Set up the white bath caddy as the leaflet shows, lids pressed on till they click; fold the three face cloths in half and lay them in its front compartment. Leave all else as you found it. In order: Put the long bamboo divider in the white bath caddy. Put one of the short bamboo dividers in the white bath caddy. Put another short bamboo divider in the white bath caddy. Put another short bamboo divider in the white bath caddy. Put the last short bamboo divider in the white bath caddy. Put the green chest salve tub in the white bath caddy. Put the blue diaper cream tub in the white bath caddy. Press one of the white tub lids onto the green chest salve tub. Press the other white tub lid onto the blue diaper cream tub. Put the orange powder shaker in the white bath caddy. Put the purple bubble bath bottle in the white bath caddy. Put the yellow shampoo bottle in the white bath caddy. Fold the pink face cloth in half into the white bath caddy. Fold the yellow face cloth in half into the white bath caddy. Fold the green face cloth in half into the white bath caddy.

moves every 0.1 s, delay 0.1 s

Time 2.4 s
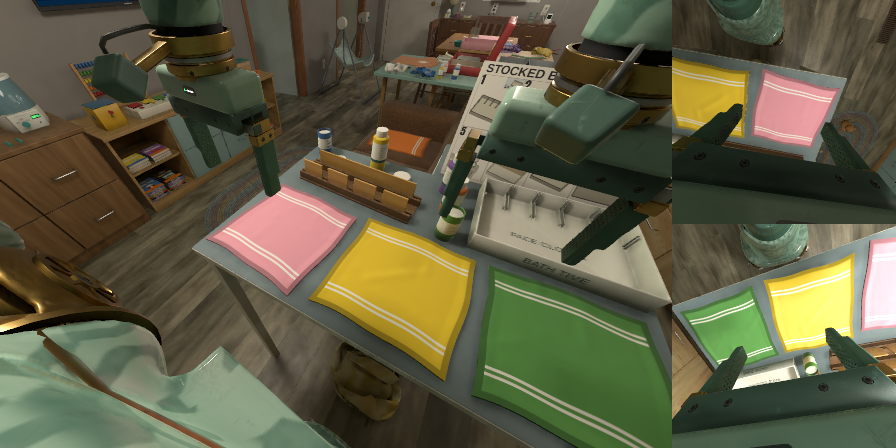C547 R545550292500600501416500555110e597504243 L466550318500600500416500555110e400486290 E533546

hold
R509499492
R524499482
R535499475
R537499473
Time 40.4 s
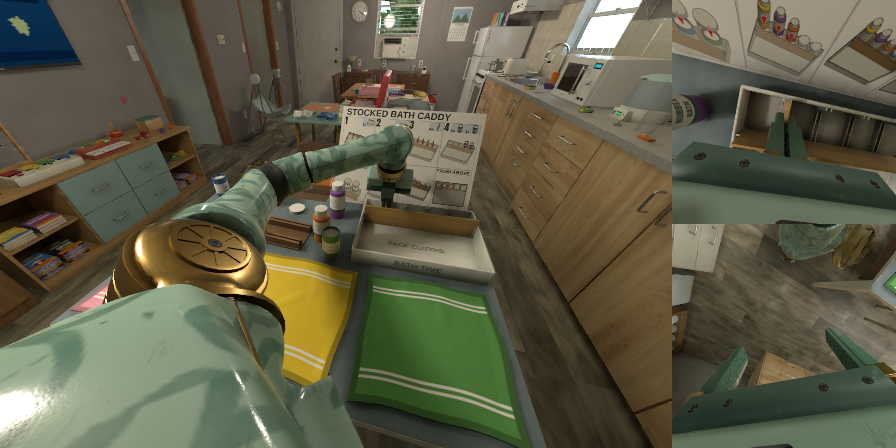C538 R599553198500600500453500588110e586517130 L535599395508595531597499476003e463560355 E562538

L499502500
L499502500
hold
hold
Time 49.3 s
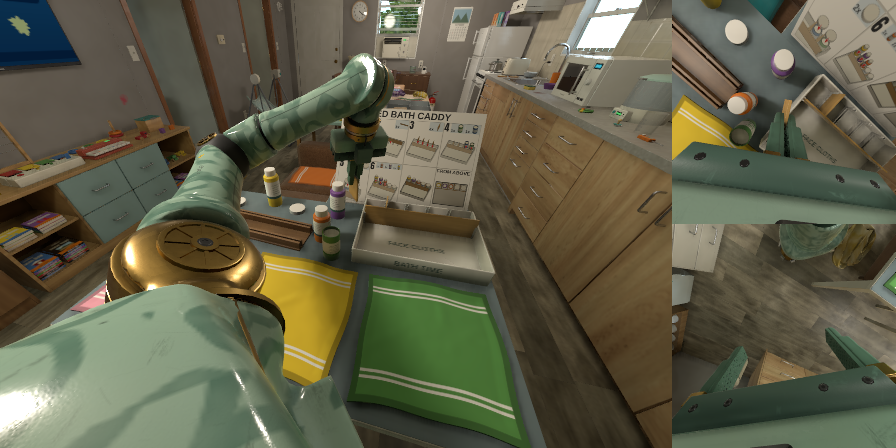C538 R599553198500600500453500588110e586517130 L514571380495597525598500519003e453547355 E562538

L542503512503513499500e535504505
L542504513503513499500e536508503
L541506513503514500500
L538508512503514500500
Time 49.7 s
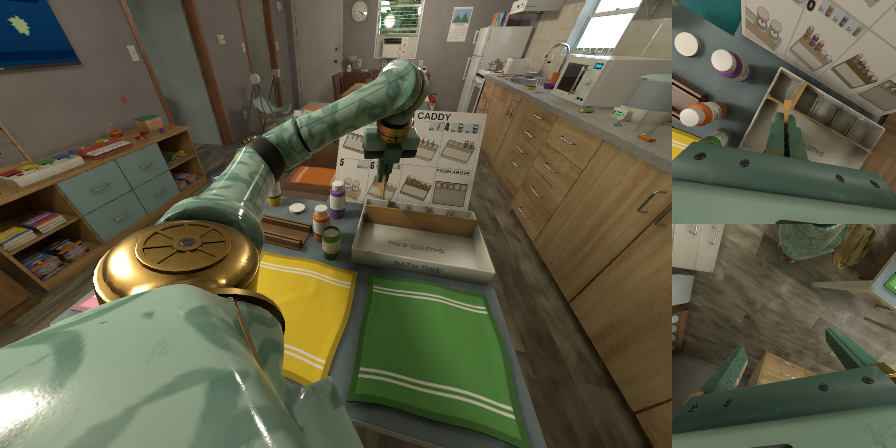C538 R599553198500600500453500588110e586517130 L530572385500596528600500501003e465548357 E562538

L534511511503513499500
L530515510502512499500
L522517508502509499500
L515517505502506499500
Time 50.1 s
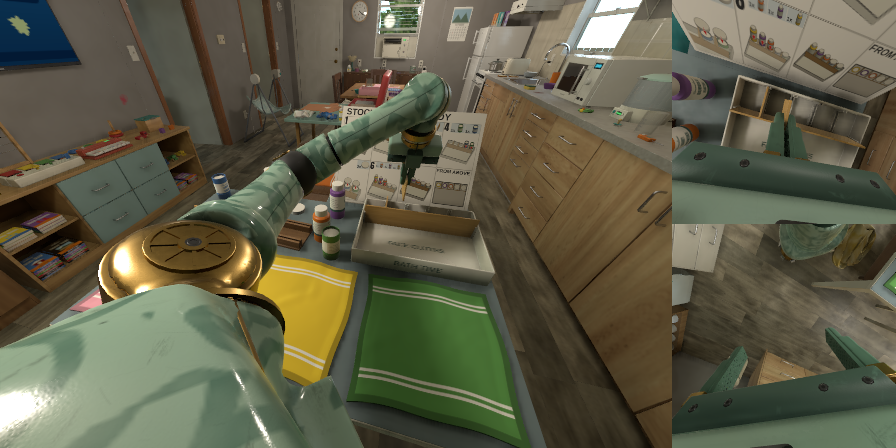C538 R599553198500600500453500588110e586517130 L547579390506595530598500479003e481557355 E562538

L507510503
hold
hold
hold
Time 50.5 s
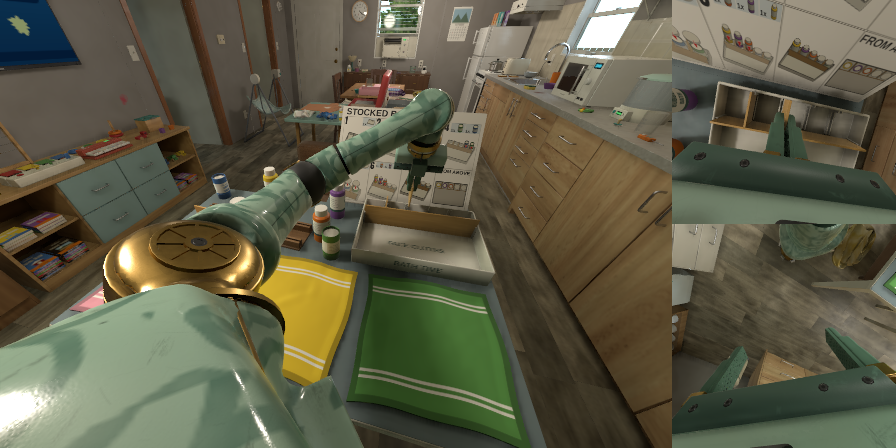C538 R599553198500600501453500588110e586517130 L550582391508595531597500476003e482559354 E562538

L499500500
L498502499
L498503499
L499503499
L500503500
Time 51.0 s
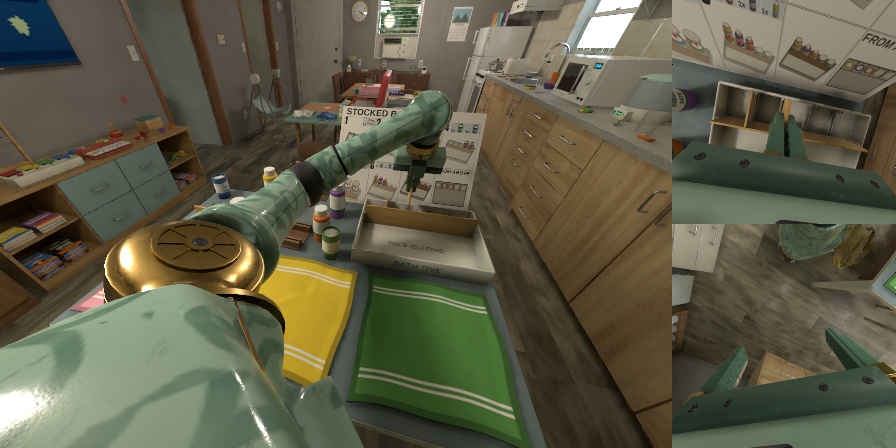C538 R599553198500600500453500588110e586517130 L550584391508595531597500476003e481560354 E562538

L500504500
L499504500
L499503500
L500503500
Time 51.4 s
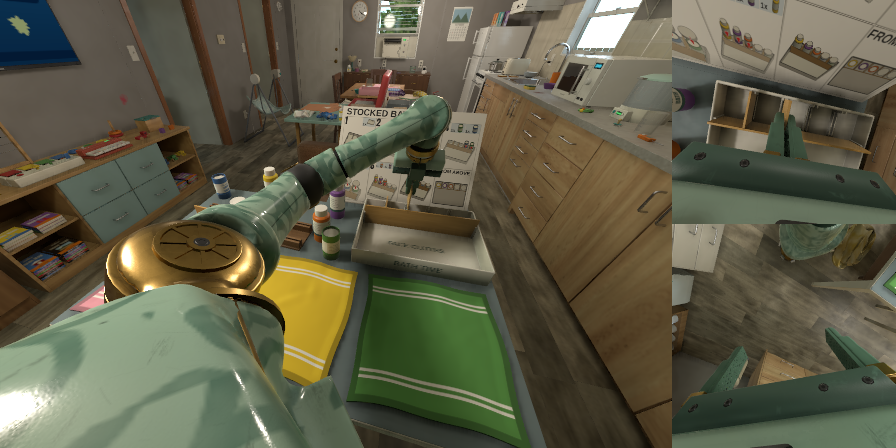C538 R599553198500600500453500588110e586517130 L550585391508595531597500476003e481560354 E562538

L500503499
L500504499
L499504500
L499504500
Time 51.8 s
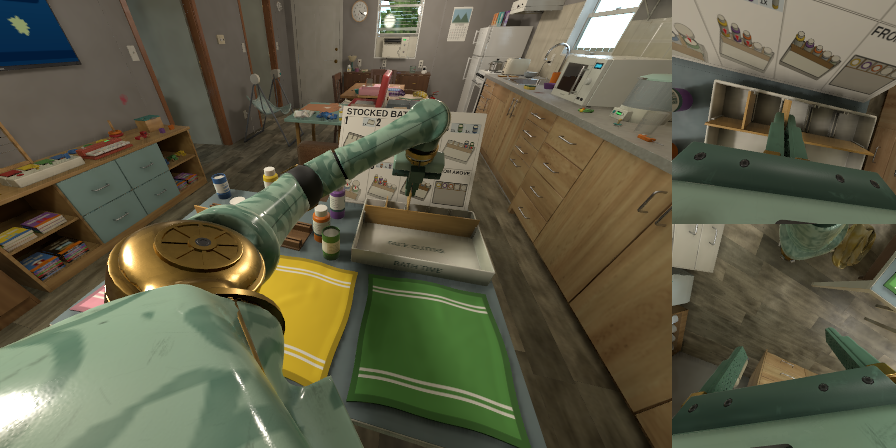C538 R599553198500600500453500588110e586517130 L550587391508595531597500476003e481561354 E562538

L500503500
L500502499
hold
L499500500
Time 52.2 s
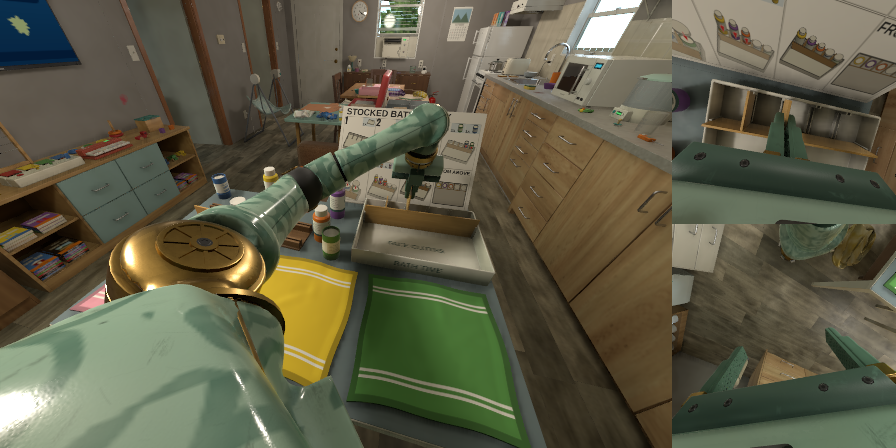C538 R599553198500600500453500588110e586517130 L550589391508595531597500476003e480562354 E562538

hold
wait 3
L501500499
L501501499
L500502500
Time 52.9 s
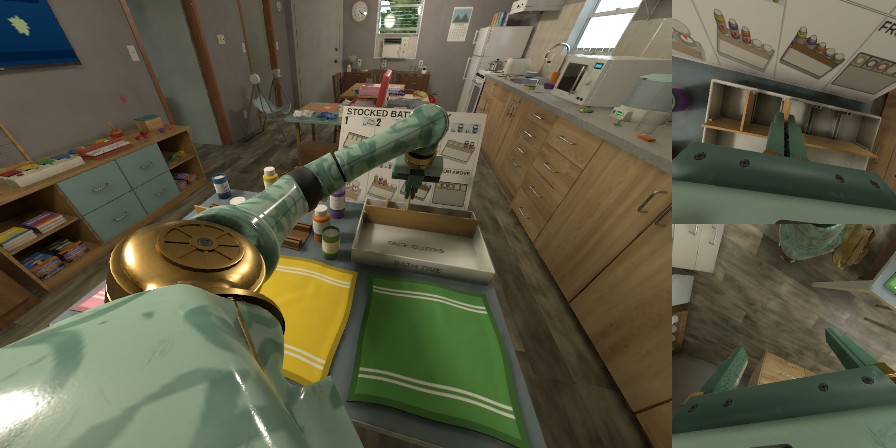C538 R599553198500600500453500588110e586517130 L550589391508595531597500476003e480562354 E562538

L500502500
L499501500
L499501499
L500502500
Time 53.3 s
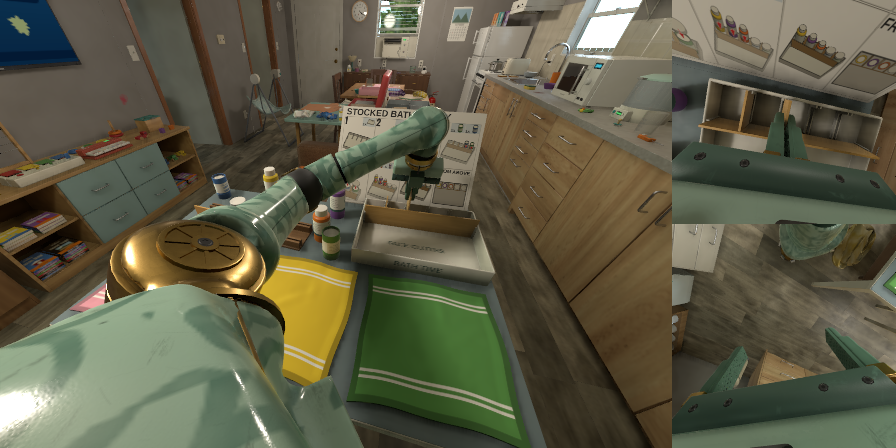C538 R599553198500600500453500588110e586517130 L550590391508595531597500476003e480562354 E562538

L500502500
L500502500
L499502500
L499503499
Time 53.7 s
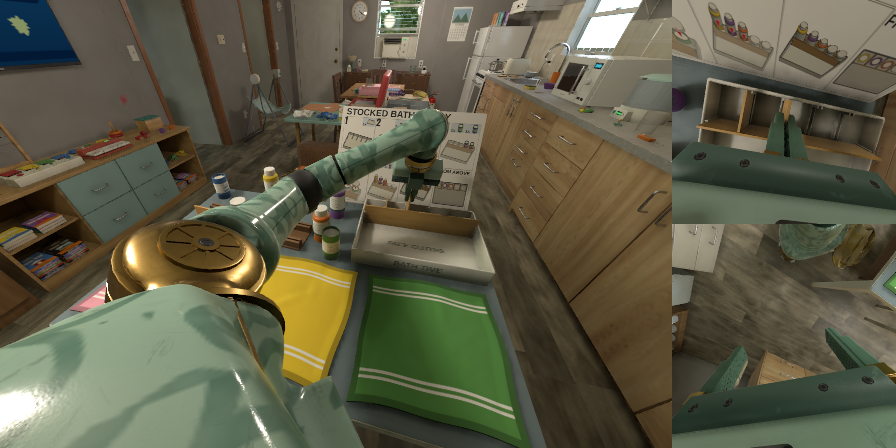C538 R599553198500600500453500588110e586517130 L550591391508595531597500476003e480563354 E562538

L500503499
L500503500500500501500
L499503500
L499503500
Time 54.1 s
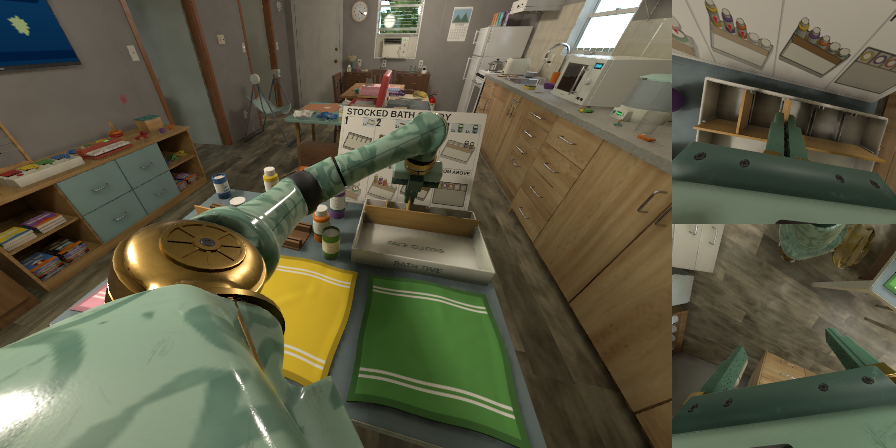C538 R599553198500600500453500588110e586517130 L550593391507595531597500476003e480564354 E562538

L499503500
L500503500
L500503500
L499503499
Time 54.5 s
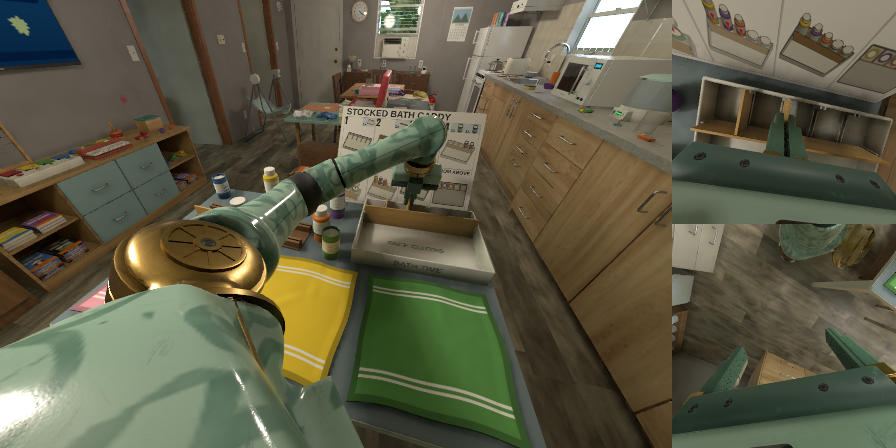C538 R599553198500600500453500588110e586517130 L550594391507595531597500476003e480564353 E562538

L499503499
L499503500
L500503500
L500502500
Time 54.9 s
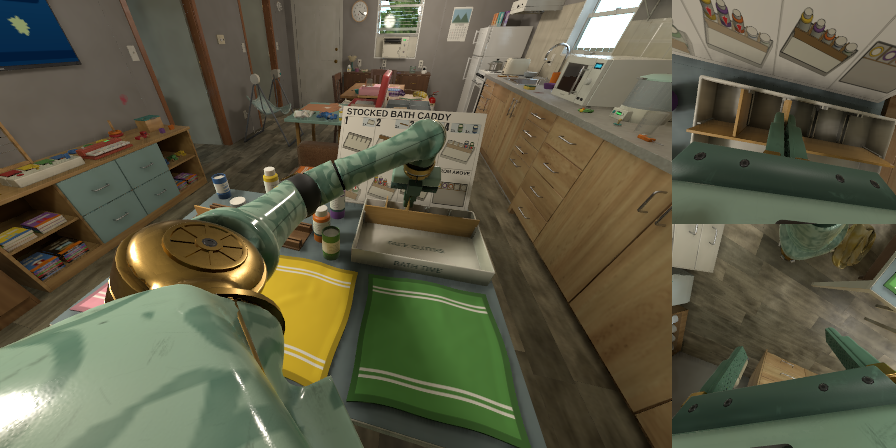C538 R599553198500600501453500588110e586517130 L550596391507595531597500476003e480565353 E562538

L499502500
L499502500
L499502500
L500502500
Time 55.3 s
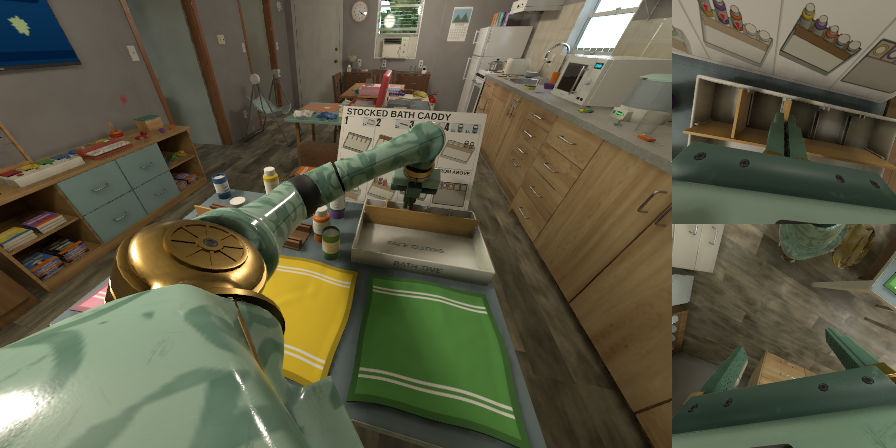C538 R599553198500600501453500588110e586517130 L550597391507595531597500476003e479566353 E562538

L500502500
L499502499
L499502499
hold
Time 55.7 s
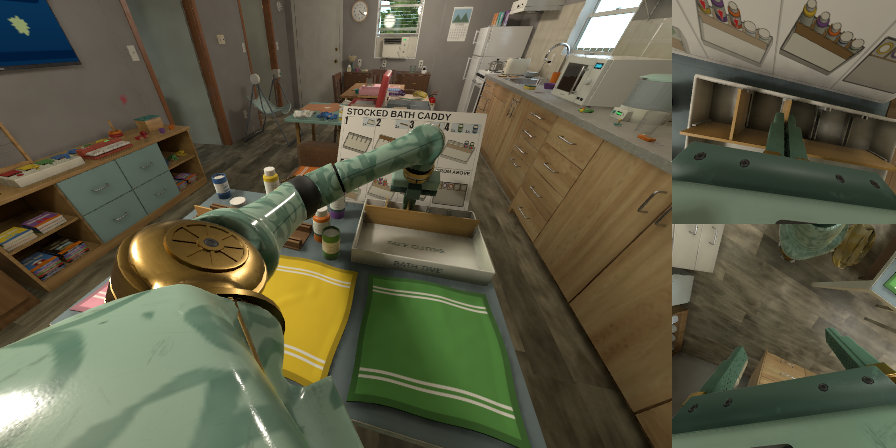C538 R599553198500600500453500588110e586517130 L550598390507595531597500476003e479566353 E562538

L500501500
L500502500
hold
L499501500
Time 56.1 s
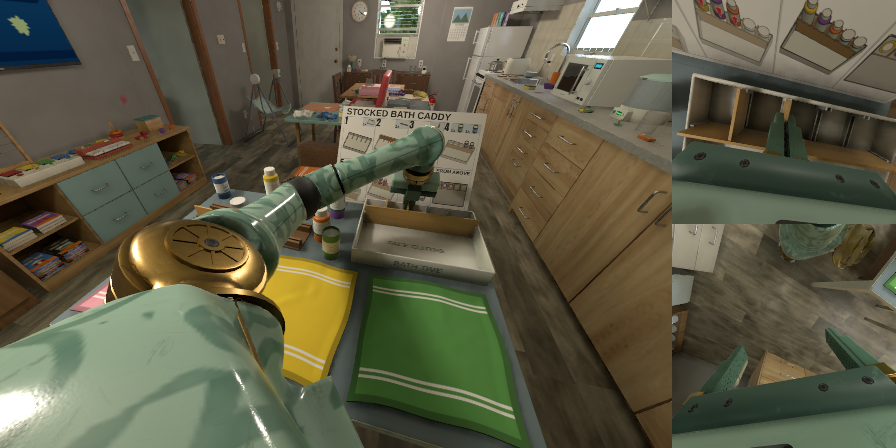C538 R599553198500600500453500588110e586517130 L550599391507595531597501476003e479566353 E562538

L499501500
L499501500
L499501500
L499501500
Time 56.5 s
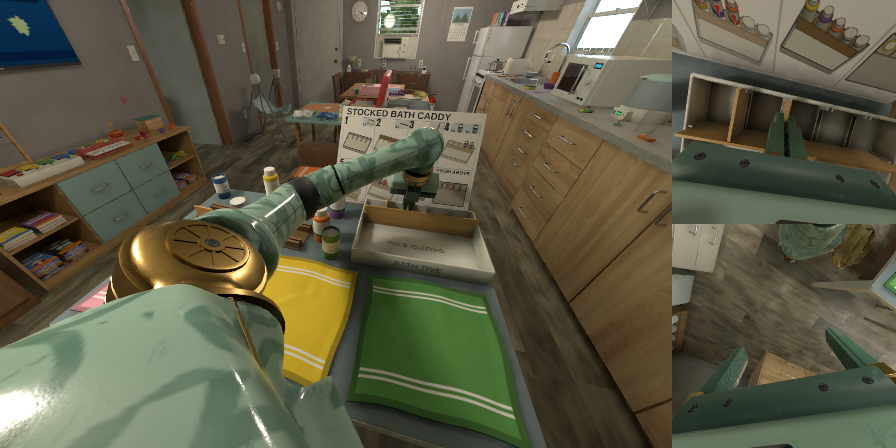C538 R599553198500600500453500588110e586517130 L550600391507595531597500476003e479567353 E562538

L500502500
hold
L499499500
hold
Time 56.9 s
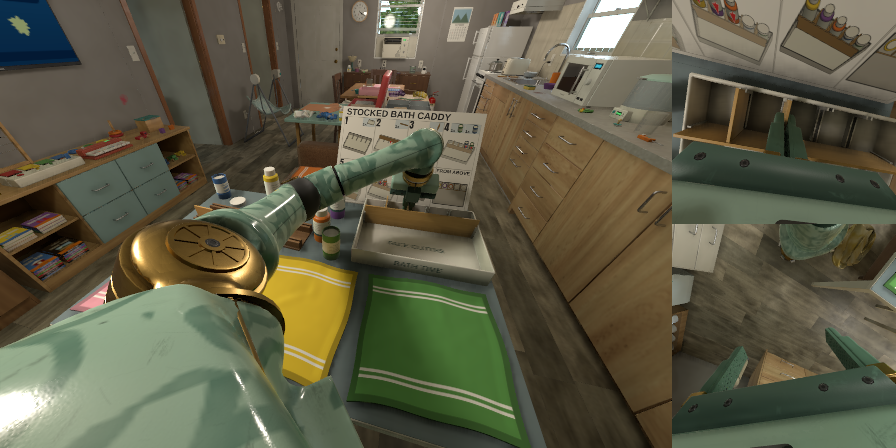C538 R599553198500600501453500588110e586517130 L550600391507595531597500476003e479567353 E562538

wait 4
L500500499500500500517
hold
hold
hold
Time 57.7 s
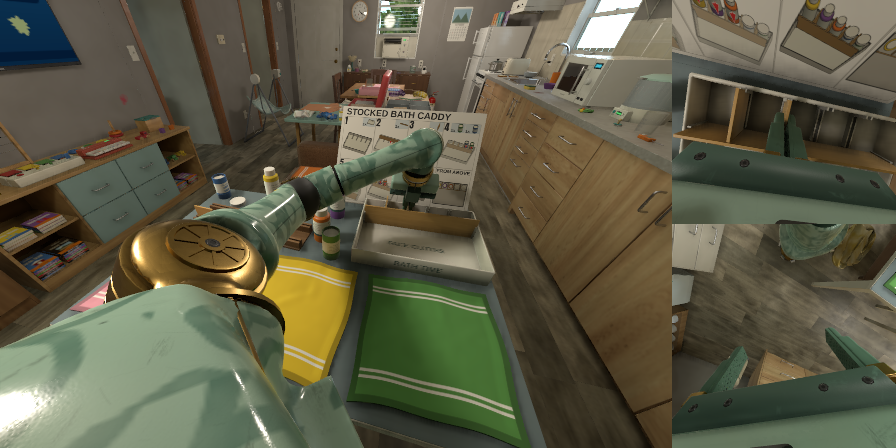C538 R599553198500600501453500588110e586517130 L550600391507595531597500476003e479567353 E562538

hold
L499499500
hold
hold
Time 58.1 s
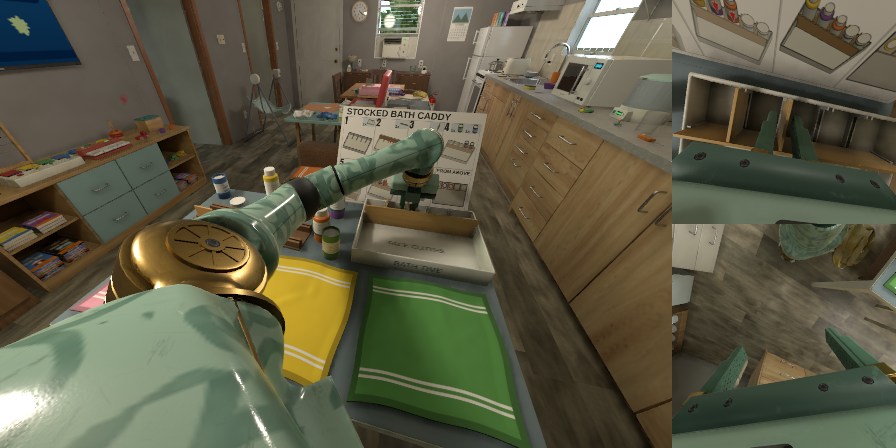C538 R599553198500600500453500588110e586517130 L550600391507595531597500476020e479567353 E562538

hold
L500491499
L499481498500499500503
L496470496500496499500
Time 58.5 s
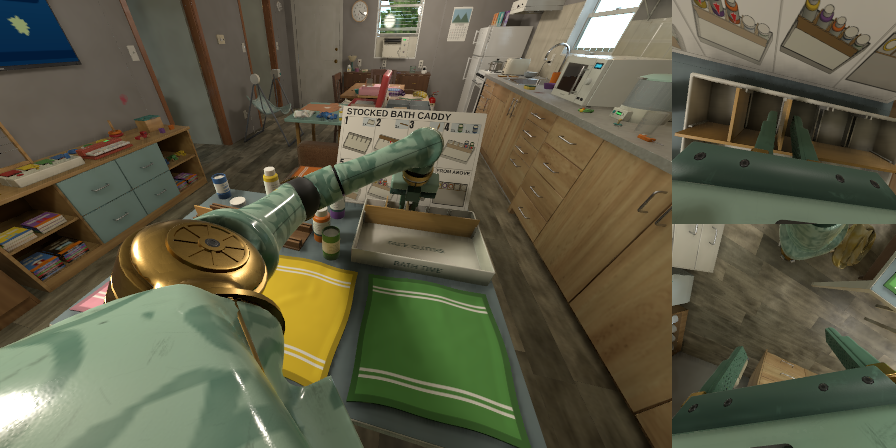C538 R599553198500600500453500588110e586517130 L550598390507595531597500476021e479565353 E562538

L493463494500493499500
L488469493499490500500
L483480492498488500500
L477487493498487500500
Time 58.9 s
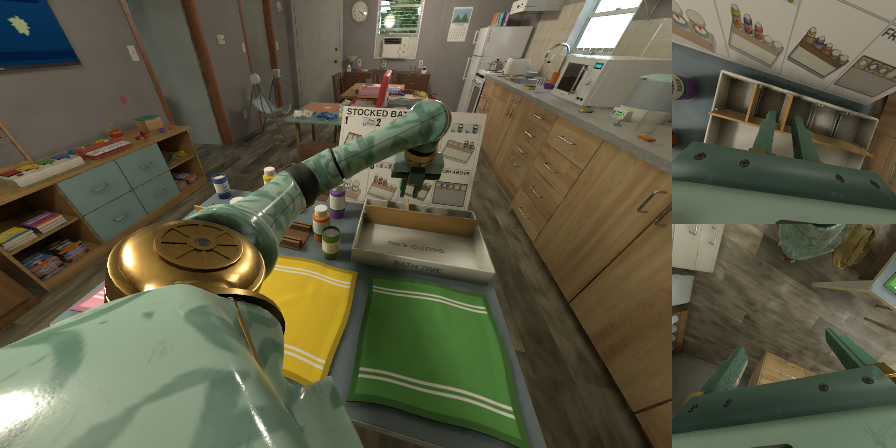C538 R599553198500600500453500588110e586517130 L546584388505595531599499488023e477558355 E562538

L470489493498487500500
L465490494498487500500
L461492494498487501500
L457493495498487501500
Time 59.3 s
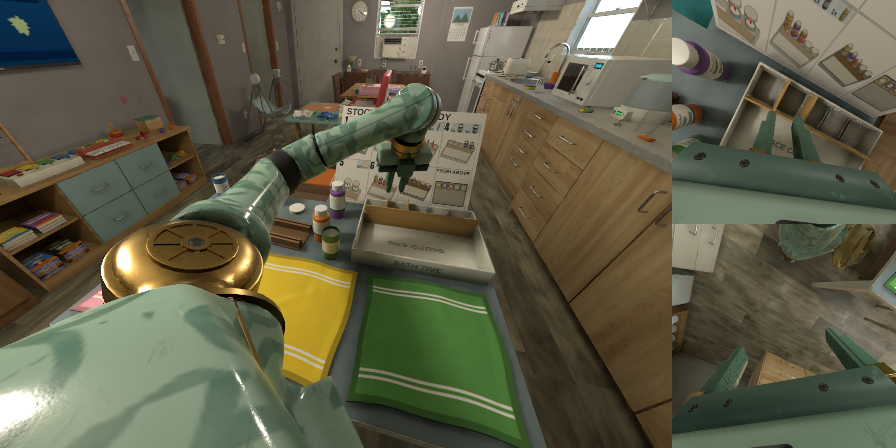C538 R599553198500600501453500588110e586517130 L533579385499595530600499507023e465551357 E562538

L453494495498487500500
L451495496498487500500
L450496496497487500500
L451497496497487500500
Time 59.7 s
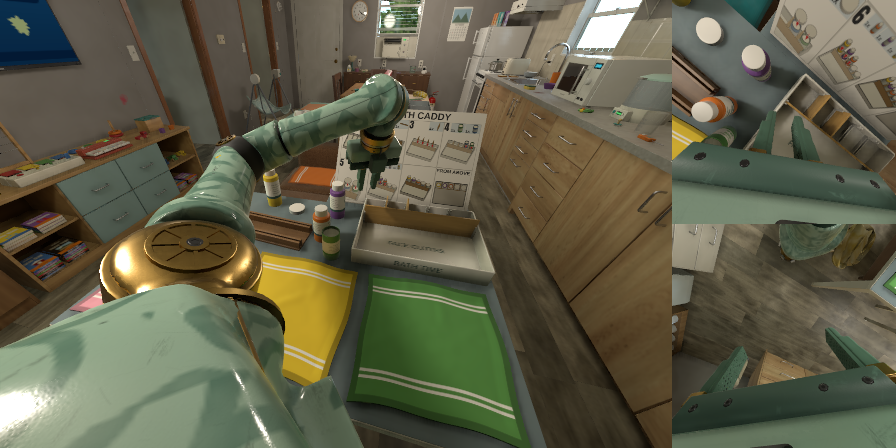C538 R599553198500600501453500588110e586517130 L513577383494596528597498526023e446545354 E562538

L451498497498487500500
L452499497498488500500
L453499496498488501500
L455499497499487501500
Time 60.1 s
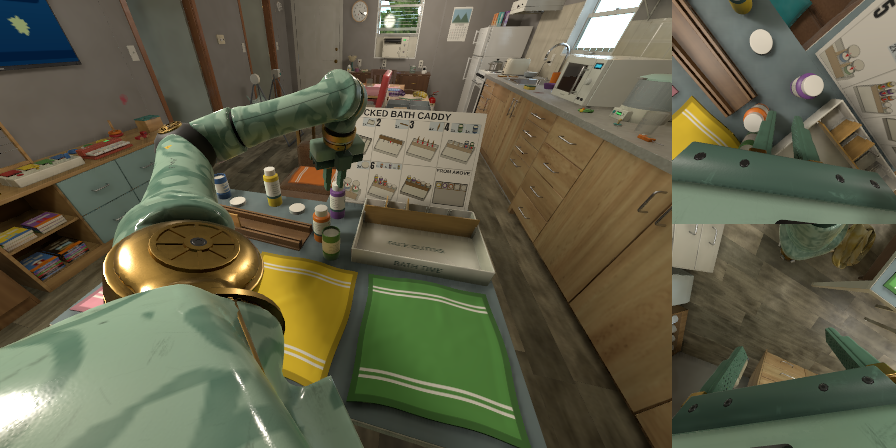C538 R599553198500600501453500588110e586517130 L492576382490597524590499544023e428537345 E562538

L457500497499487500500
L457501498499487500500
L457501498500487501500e475491477
L457502498500487501500e477494477
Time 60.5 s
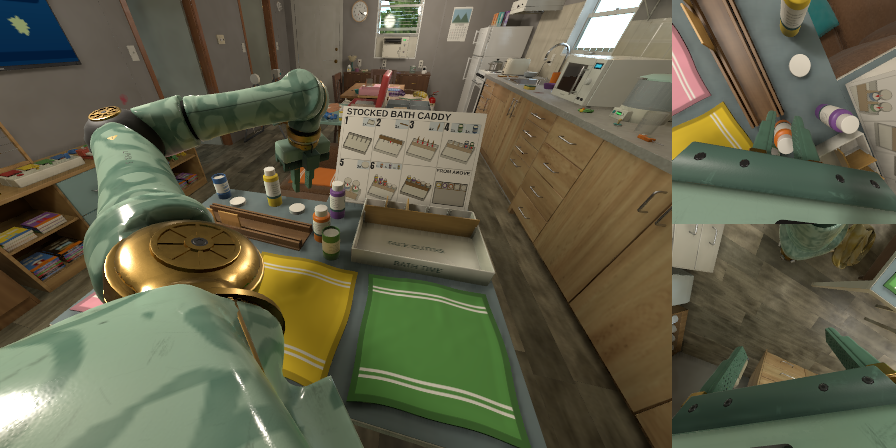C538 R599553198500600501453500588110e586517130 L473576381485597520579500561023e415531335 E562538

L457503499500487501500e478495476
L456503499500487501500e481495476
L457504499501487501500e482496476
L459505499501488501500e485498479
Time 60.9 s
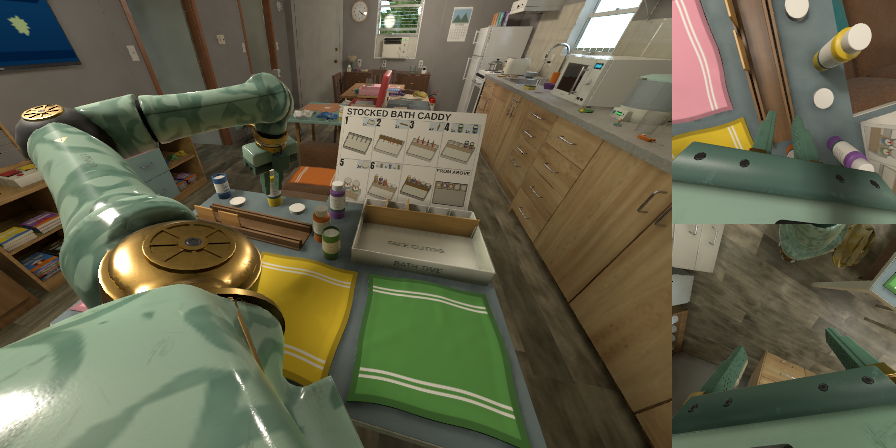C538 R599553198500600501453500588110e586517130 L453577380480596517566500575023e406529324 E562538

L460505499500488501500e487499481
L463506499500487501500e489500483
L466508499501487501500e491501485
L467514498501487502500e492503487
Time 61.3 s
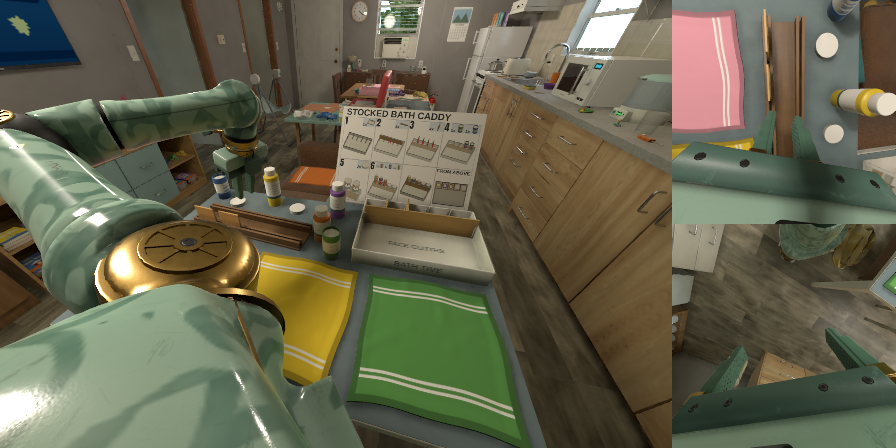C538 R599553198500600501453500588110e586517130 L438580380477596514552500585023e402529318 E562538

L469521497501487502500e494505490
L478529498501489502500e496509495
L490533499501493502500e499511501
L497530500e501511505
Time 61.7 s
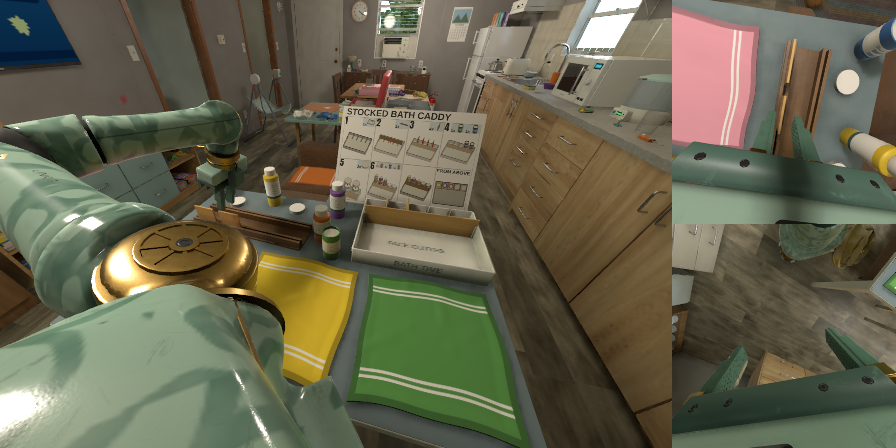C538 R599553198500600501453500588110e586517130 L425591379471595511534500594023e399533314 E562538

L500522500500499500500e500509503
L500511500
hold
hold
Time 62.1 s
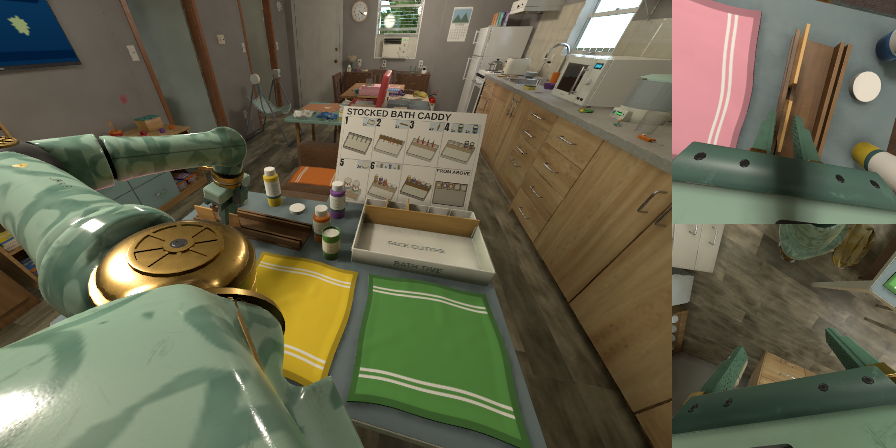C538 R599553198500600501453500588110e586517130 L425599379471595510532500595023e400535315 E562538

hold
L499500499500500500492
hold
hold
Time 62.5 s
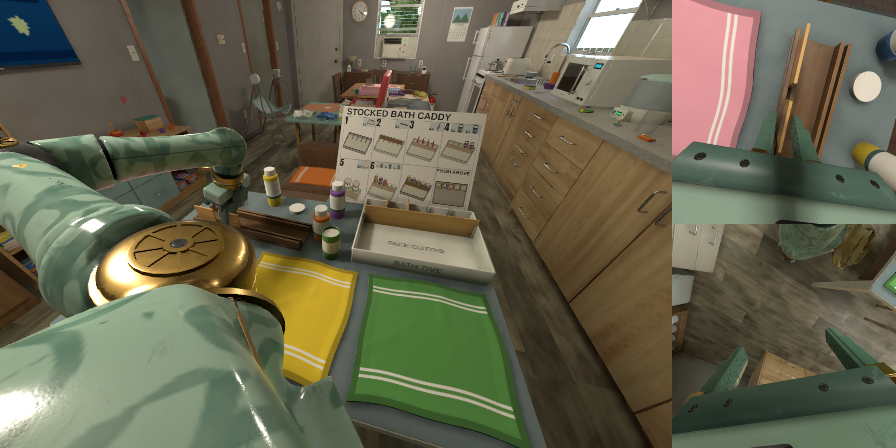C538 R599553198500600500453500588110e586517130 L425599379471595510532500595015e399535315 E562538

hold
L500499499500500500485
hold
hold
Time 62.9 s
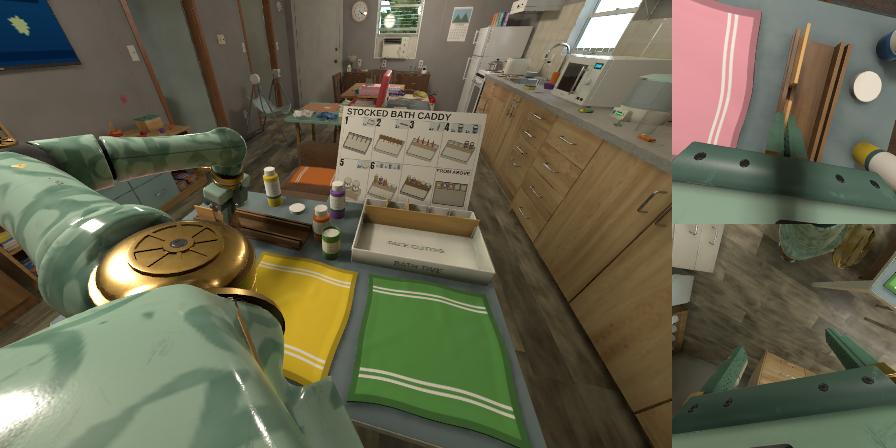C538 R599553198500600500453500588110e586517130 L425599379471595510532500595003e399535314 E562538

hold
L499491500
L500481500500501500500
L503472500500503499500
L506466500499506498500e500491497
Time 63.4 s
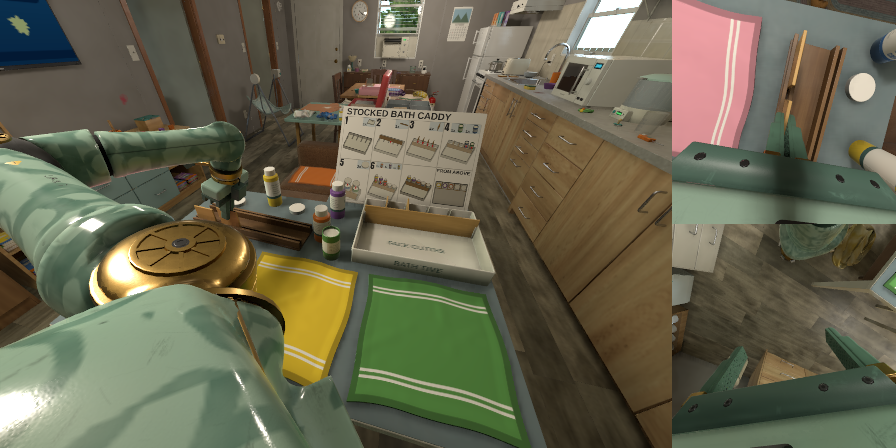C538 R599553198500600500453500588110e586517130 L425595379471595511533500594003e399533314 E562538

L514465501498510497500e502492501
L522467502498513497500e505491506
L527476501498513498500e506493509
L529484501499512498500e507497511
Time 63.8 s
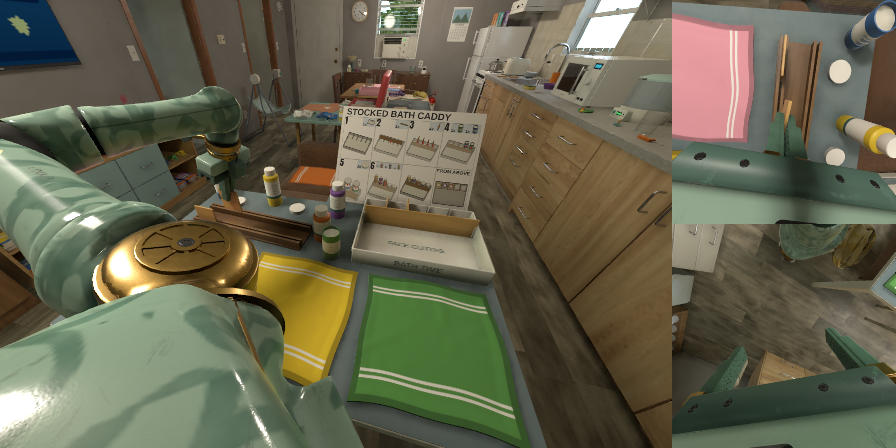C538 R599553198500600500453500588110e586517130 L432579379477596513548500588003e401528315 E562538

L531489500499512499500e508499513
L533492499500512499500
L535493499500512499500
L537493498500512500500
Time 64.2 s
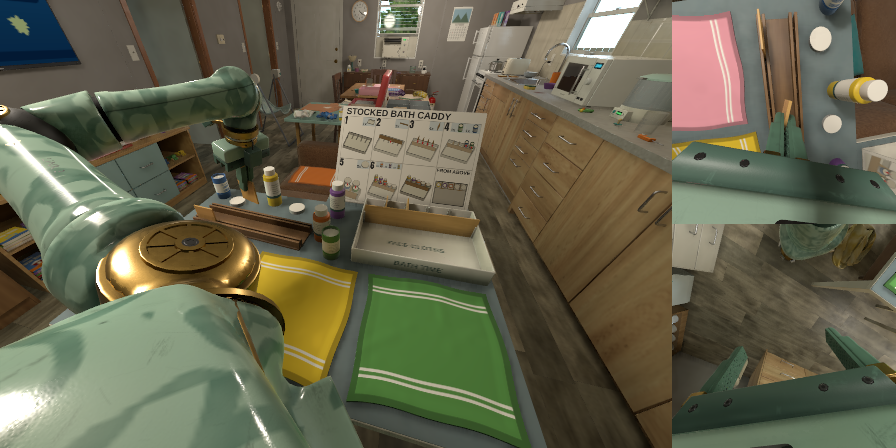C538 R599553198500600500453500588110e586517130 L445575379480597515561500579003e404527320 E562538

L539494497500512500500
L540495497500512500500e516504522
L542495497500512499500
L543496497500512499500
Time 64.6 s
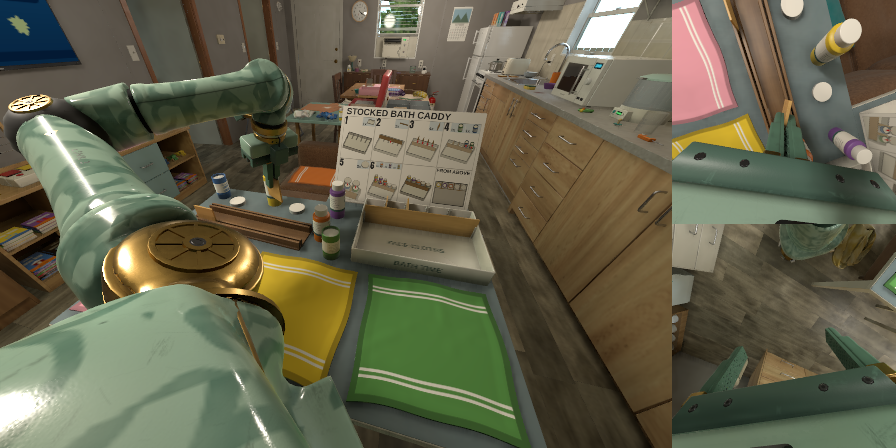C538 R599553198500600500453500588110e586517130 L464572378484597519577500564003e413528331 E562538

L543497497500512500500
L544497498500512500500
L544497498500513500500
L543498498501512499500
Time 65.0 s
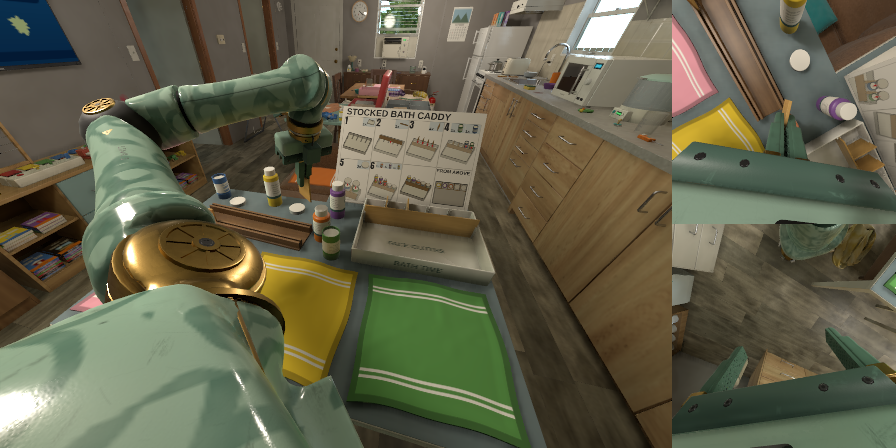C538 R599553198500600500453500588110e586517130 L484571377487597521587501549003e425532343 E562538

L542498499501512499500
L542499500500512500500
L541500501501511500500e542529520
L541500503502510500500e540520514
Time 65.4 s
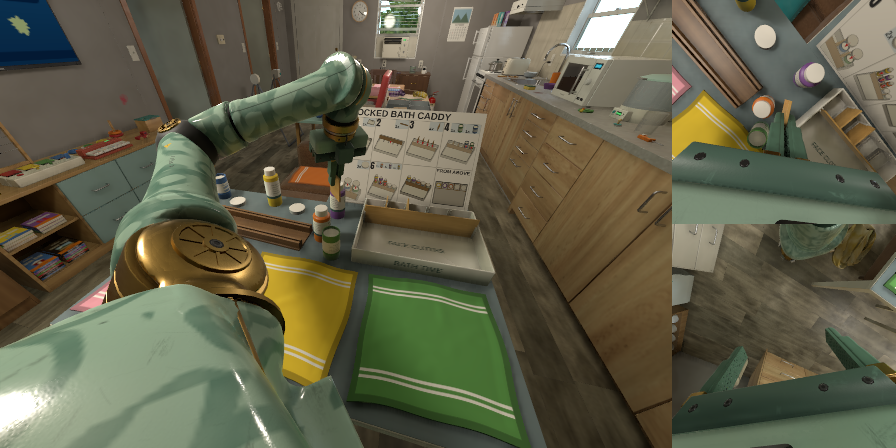C538 R599553198500600500453500588110e586517130 L502571377492597523595500532003e442544352 E562538

L541499503502510500500e540512511
L542500503502511500500e538508508
L543501505502510499500e536503506
L543502505502510499500e535501504
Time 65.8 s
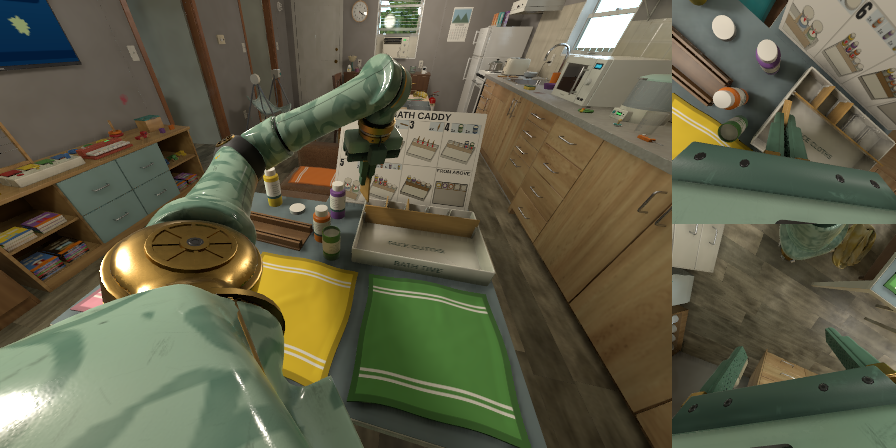C538 R599553198500600500453500588110e586517130 L521571379495596526599500517003e460547356 E562538

L542503506502511499500e535502502
L541503506502510499500e534502500
L540504507502510499500e533502498
L539504507502511500500e532505496
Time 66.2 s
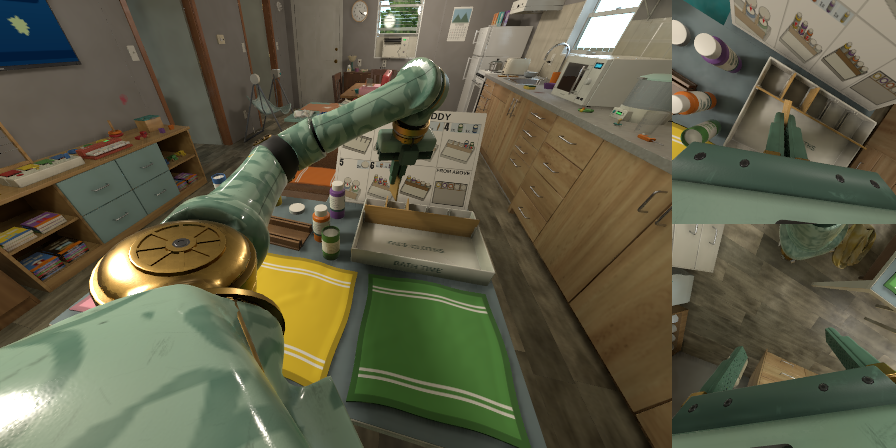C538 R599553198500600500453500588110e586517130 L540572381500596528600500502003e475548357 E562538

L536505508502511500500e532508495
L534507508502510499500
L532511508502510499500
L529516508502510499500
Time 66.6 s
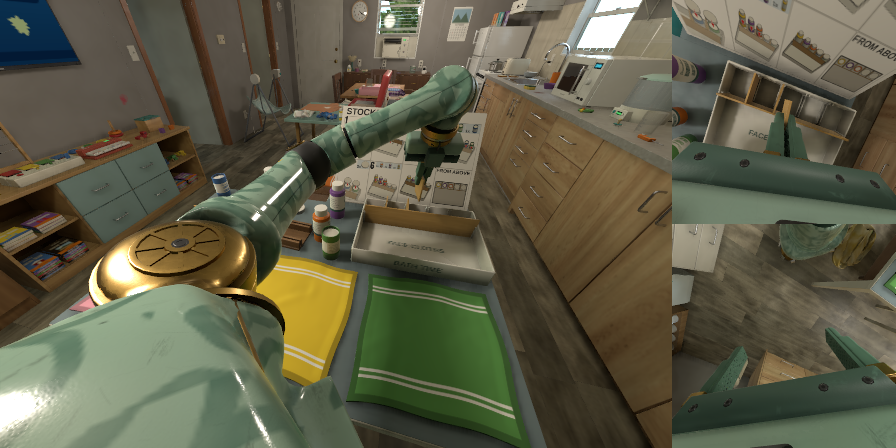C538 R599553198500600500453500588110e586517130 L556575384504595530599500486003e490551354 E562538

L521518507502507499500
L513517506501505499500
L506510504
hold
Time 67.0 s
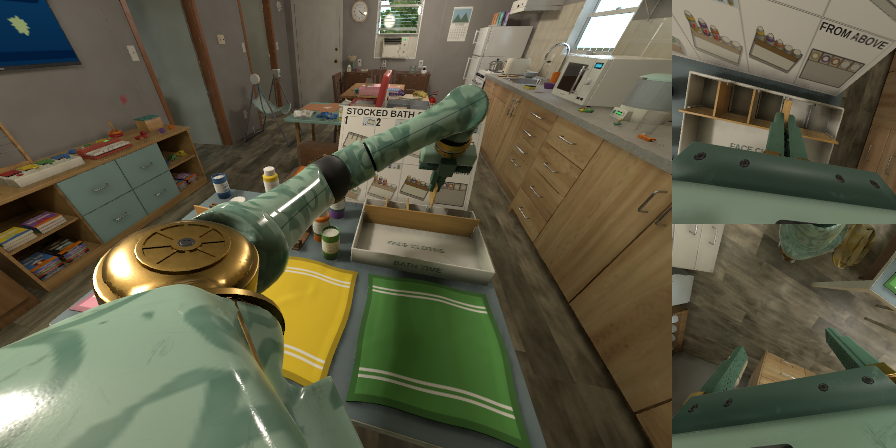C538 R599553198500600500453500588110e586517130 L564582387507595530597500476003e495556351 E562538

L499500500
hold
hold
L500501499
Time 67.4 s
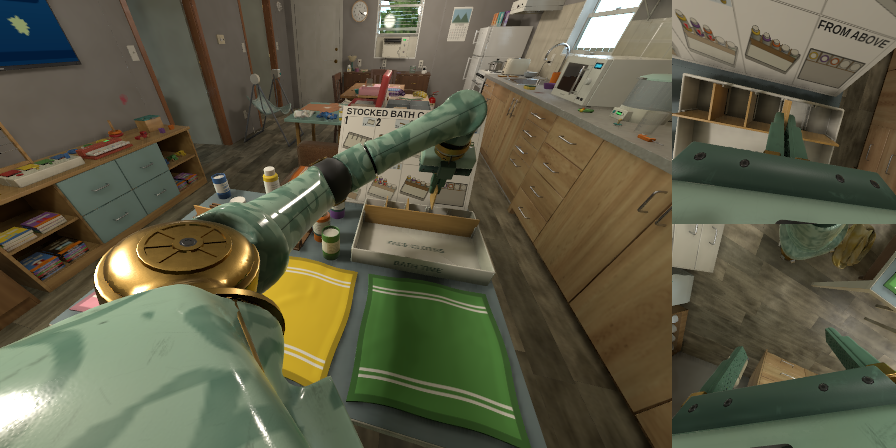C538 R599553198500600500453500588110e586517130 L564583387508595530597500476003e495556351 E562538

L500503499
L500503499
L499503500
L499504500
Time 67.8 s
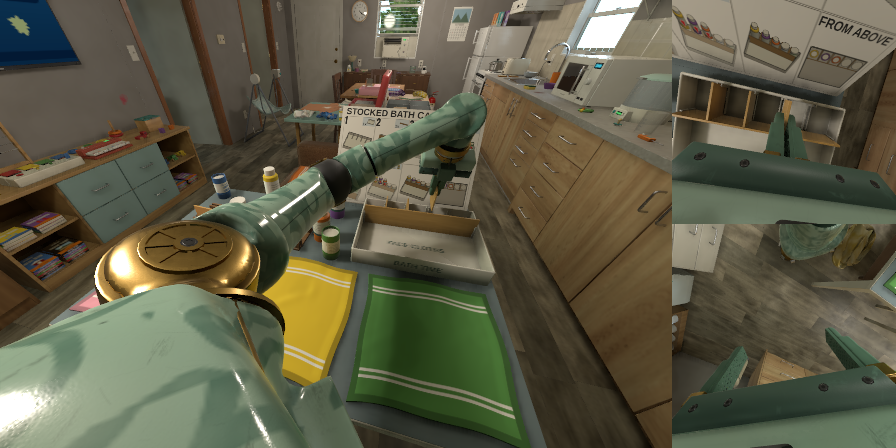C538 R599553198500600500453500588110e586517130 L564584387508595530597500476003e495556351 E562538

L499504500
L500503499
L500503499
L499504500
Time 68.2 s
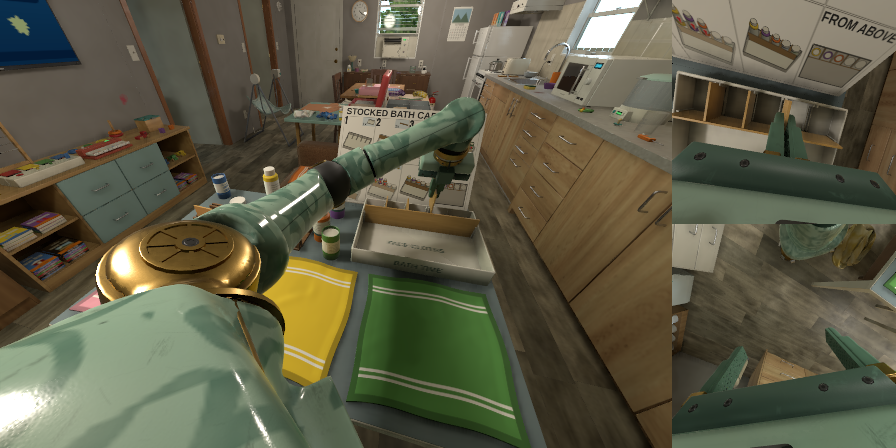C538 R599553198500600500453500588110e586517130 L564586387508595530597500476003e494557351 E562538

L499504500
L500503500
L500503500
L499504500
